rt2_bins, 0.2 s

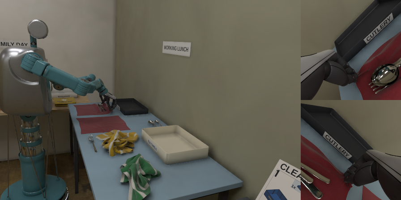R 569 -30 35, 0 0 -100, 100 0 0, 0, tips 15 40 125, 21 49 125, 5 49 125. L 560 217 29, 0 0 -100, -100 0 0, 0, tips 13 -41 125, 21 -46 124, 7 -48 126. Base. Camera 160 -1744 551, 38 89 -24, 92 -38 5

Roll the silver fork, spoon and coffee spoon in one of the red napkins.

0 128 128 128 128 128 128 255 128 128 128 128 128 128 128 128 128 128 128 131 128 128 128 255 128 128 128 128 128 128 128 128 128 128 128 128
